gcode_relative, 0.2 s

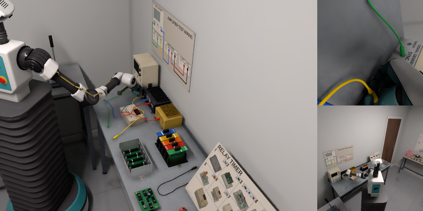R 503 -553 27, 17 -61 -78, 73 61 -31, 1, tips 18 34 105, 19 57 107, 7 44 72, -10 40 64, -21 40 57. Base. Camera -1124 -1164 1207, 78 23 -58, 31 -95 3

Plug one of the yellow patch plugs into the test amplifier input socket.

G91 G1 X0.0 Y0.0 Z0.0 A0.0 B0.0 C0.0 S0.0
M100 (thumb) 0.0 2.7 -0.2
M100 (index) 0.1 -1.6 0.4
M100 (middle) 0.1 0.1 -2.6
M100 (ring) 0.1 -0.1 -2.7
M100 (little) 0.9 0.1 -1.2
